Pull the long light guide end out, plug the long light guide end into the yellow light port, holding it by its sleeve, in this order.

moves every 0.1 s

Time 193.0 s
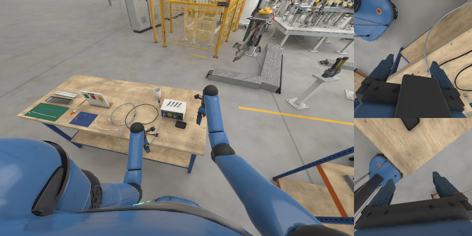C551 R543659374500600501567499574094e549626297 L443700345501600503452498588094e447655264

hold
B501501500
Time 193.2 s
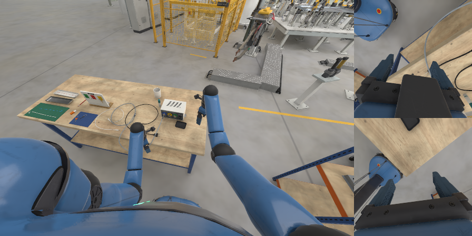C551 R543659374500600501567499574094e549626297 L443700345501600503452498588094e447655264

B505504500
B510509500
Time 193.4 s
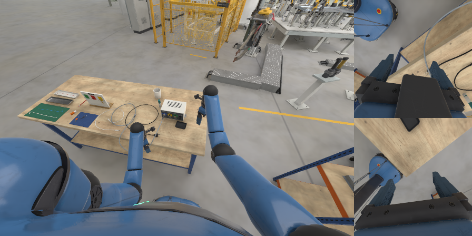C551 R543659374499600501567499574094e549626298 L443700345501600503452497588094e447656265

B515513500
B519517500
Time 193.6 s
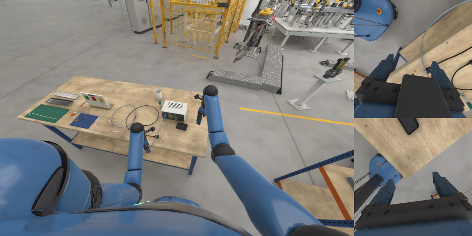C551 R543659374499600502567499574094e549626297 L443700345501600503452497588094e447656264

B523521501
B526524501
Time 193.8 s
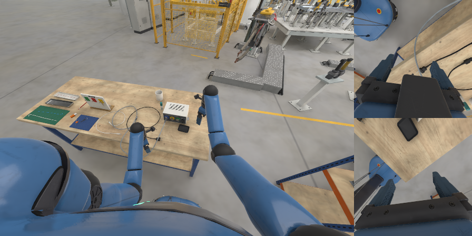C551 R543659374499600501567499574094e550626296 L443700345501600503452498588094e448655263

B528525500
B530527500
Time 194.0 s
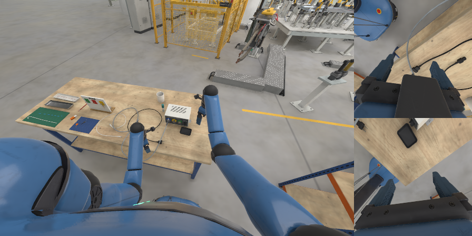C551 R544659374500600501567499574094e550626295 L443700344501600503452498588094e449655262

B532529501
R500500500 L500500500 B532529501
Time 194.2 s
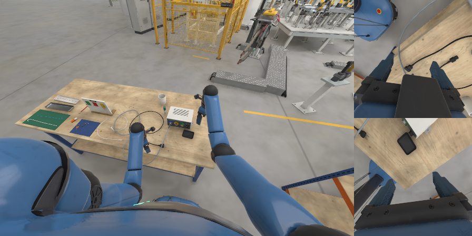C551 R543659374499600501567499574094e550626296 L443700345501600503452498588094e448655263

B532528500
B531528500
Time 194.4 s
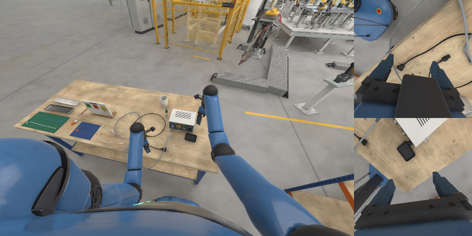C551 R544659373500600501567499574094e550626295 L443700344501600503452498588094e449655262

B530527501
B527524501
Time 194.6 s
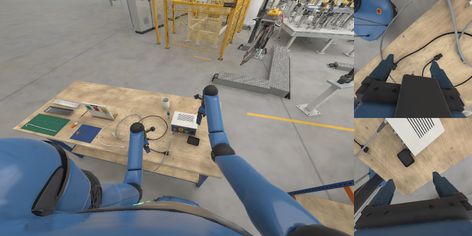C551 R544660373500600501567500574094e550626295 L443700344501600503452498588094e449655262

B524521500
B520518500
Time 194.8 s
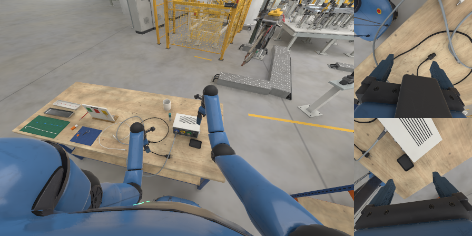C551 R544660373500600501567500574094e550626295 L443700344501600503452498588094e449655262

B516514500
B511510500
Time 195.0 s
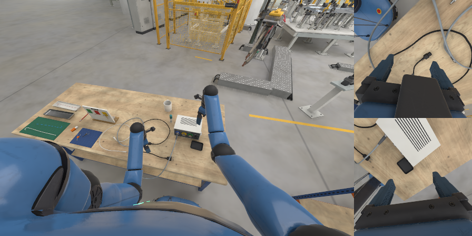C551 R544660373500600501567500574094e550626296 L443700344501600503452498588094e448655263

B507506500
hold
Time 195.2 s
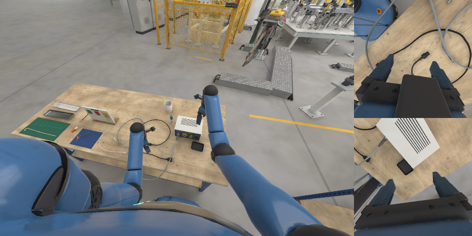C551 R544660373500600501567500574094e549626296 L443700344501600503452498588094e448655263

hold
L504499500502503496500
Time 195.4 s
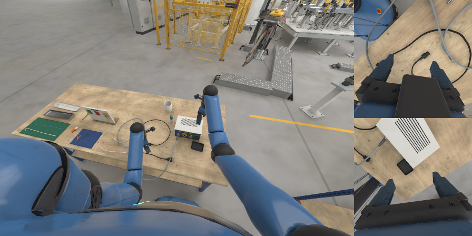C551 R543659373500600501567500574094e549626297 L443700345502600503452498588094e447655264

L507500503505507491500
L511501507509512485500
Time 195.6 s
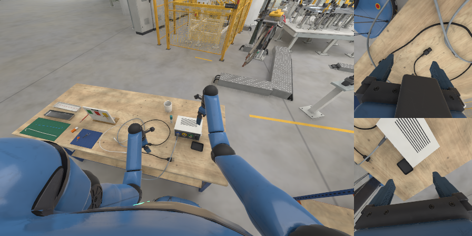C551 R543659374499600501567499574094e549626298 L445700346511599508458498591094e447656264

L516502510513518478500
L522502513520524473500
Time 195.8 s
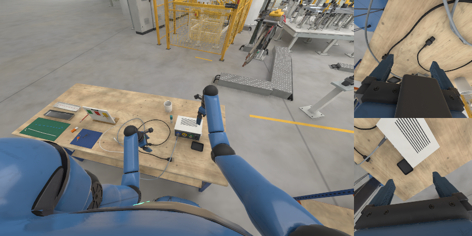C551 R543659373499600501567500574094e549626297 L450701348531594515473493596094e447656261

L527501514527528471500
L530501514532528473500
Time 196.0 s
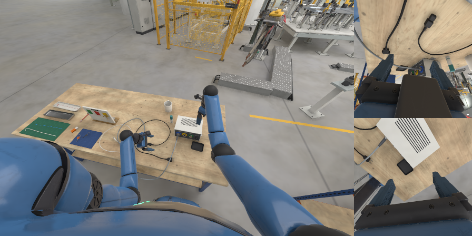C551 R544659373500600501567499574094e549626297 L456701351555580525491476597094e446656260

L530500515536527476500
L529501516539524480500
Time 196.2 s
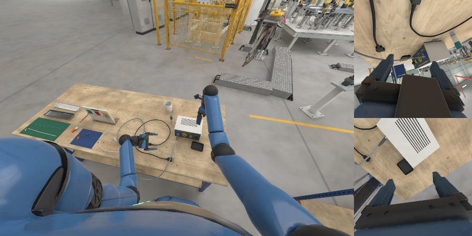C551 R543659374499600501567499574094e549626298 L463701355573560532503450587094e445656261

L527502516541520484500
L526504515541518489500
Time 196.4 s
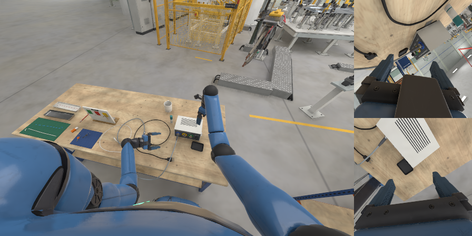C551 R543659374499600501567499574094e549626297 L468702358584541536507426566094e444655263

L526505516541515495500
L525506515538512502500
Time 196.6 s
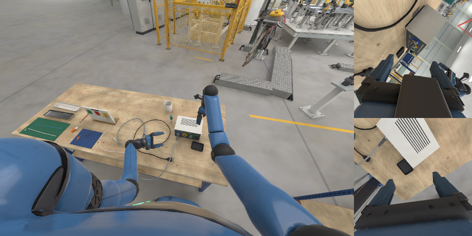C551 R544659373500600501567499574094e549626297 L474703361589527538511409540094e443655268

L522506513533510508500
L519506511527508510500
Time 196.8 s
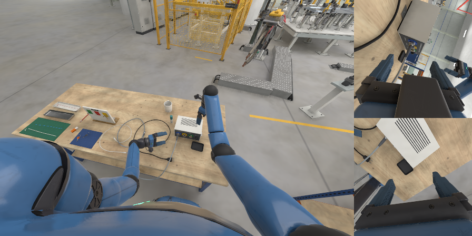C551 R543659373500600501567499574094e549626297 L479705364590524537519403516094e443654272

L515505508522506509500
L510503506516504507500
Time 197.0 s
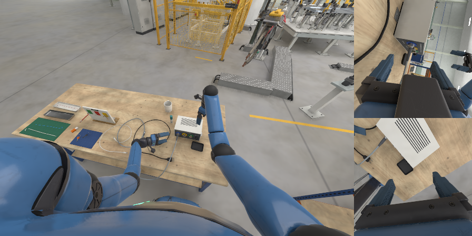C551 R543659373500600501567499574094e549626297 L482706366590524538526403500094e443653275

L506502504510502504500
L503500502505501502500
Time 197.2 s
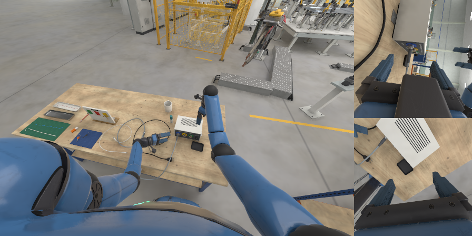C551 R543659373500600501567499574094e549626297 L483706367590523538528404494094e443653276

hold
hold
hold
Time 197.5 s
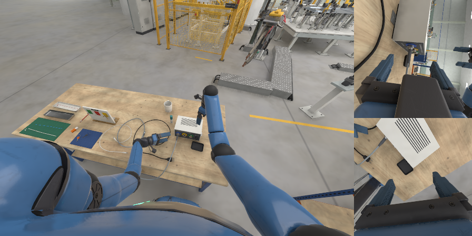C551 R543659373500600501567499574094e549626297 L483706367589524538528404493094e444653276

L504502500500500500478
L509504501500500500460
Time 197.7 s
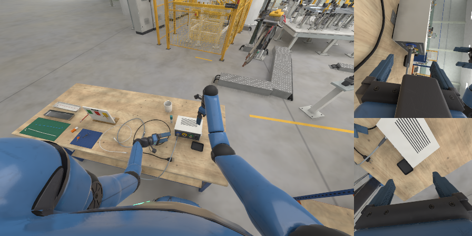C551 R543659374500600501567499574094e549626297 L483706367589524538528404493094e444653276

L515506503500500500460
L521509504500500500460
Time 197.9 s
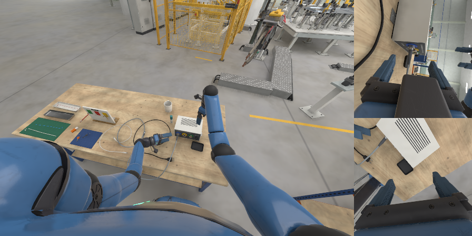C551 R543659374500600501567499574094e549626297 L487708368589524538528404493077e444652278

L525511505500500500460
L527511506500500501463
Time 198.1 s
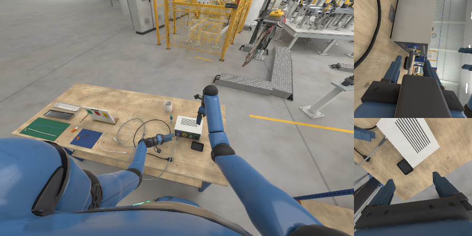C551 R543659374500600501567499574094e549626297 L493710369590524538528404493048e446652281

L526510507
L523509506
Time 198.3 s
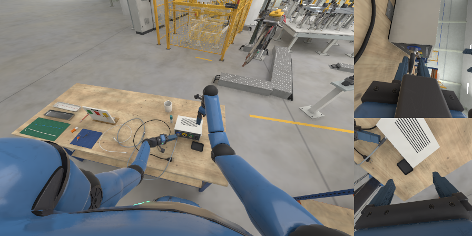C551 R543659373500600501567499574094e549626297 L498712370589524538529404493026e447650284

L517506505
L510503503
